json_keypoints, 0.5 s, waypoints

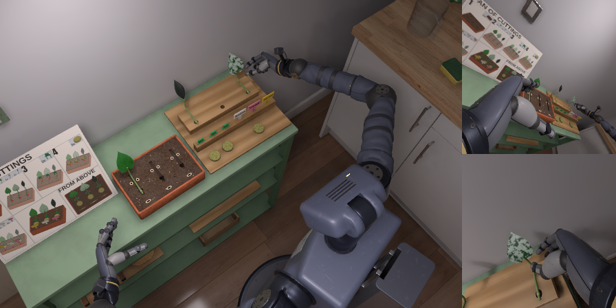R 685 -473 98, 57 61 -55, 66 -74 -14, 9, tips 15 30 124, 16 64 125, 6 44 74, -10 40 66, -22 39 59. L 516 303 254, 1 -98 -19, -100 -2 6, 96, tips 15 12 123, 21 -106 124, 4 -106 125, -13 -107 122, -28 -104 102. Base. Camera 56 451 1480, 29 -38 -88, -78 -63 2
{"right": {"points": [616.7, -546.5, 163.9, 675.4, -462.4, 99.9, 694.7, -484.0, 95.9], "thumb": [15.3, 29.6, 124.1], "index": [15.6, 64.2, 125.2], "middle": [6.5, 43.6, 73.8], "ring": [-9.8, 40.2, 66.1], "little": [-21.7, 39.0, 59.2]}, "left": {"points": [514.9, 420.6, 276.7, 458.2, 301.5, 257.5, 574.0, 303.8, 251.1], "thumb": [15.0, 12.0, 123.1], "index": [21.1, -105.7, 124.2], "middle": [4.0, -106.2, 125.3], "ring": [-12.6, -106.9, 121.5], "little": [-28.1, -104.4, 102.2]}, "base": [0.0, 0.0, 0.000]}

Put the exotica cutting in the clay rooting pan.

{"right": {"points": [640.9, -519.0, 139.1, 699.8, -435.6, 74.3, 719.0, -457.5, 70.2], "thumb": [15.5, 29.6, 124.1], "index": [15.3, 64.8, 125.6], "ring": [-9.8, 40.9, 65.5], "little": [-21.6, 39.0, 59.1]}, "left": {"points": [514.9, 420.6, 276.8, 458.1, 301.5, 257.6, 573.9, 303.9, 251.2]}}
